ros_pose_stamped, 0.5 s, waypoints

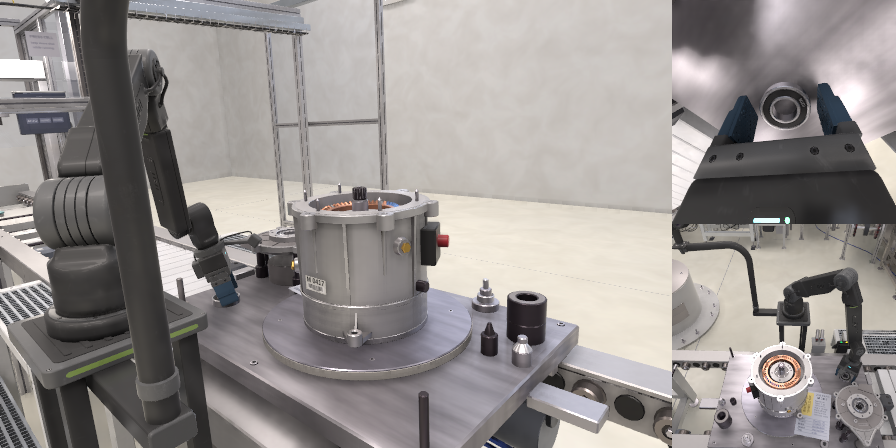R 336 271 5, 22 -15 -96, -53 -85 1, 75. Camera -174 -612 376, 68 70 -23, 70 -71 -6
pose: {position: {x: 0.3360, y: 0.2711, z: 0.0053}, orientation: {x: 0.953, y: -0.272, z: 0.129, w: 0.040}}
gripper: {position: 0.0747}

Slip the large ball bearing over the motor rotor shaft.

pose: {position: {x: 0.3360, y: 0.2711, z: -0.0011}, orientation: {x: 0.953, y: -0.272, z: 0.129, w: 0.039}}
gripper: {position: 0.0347}
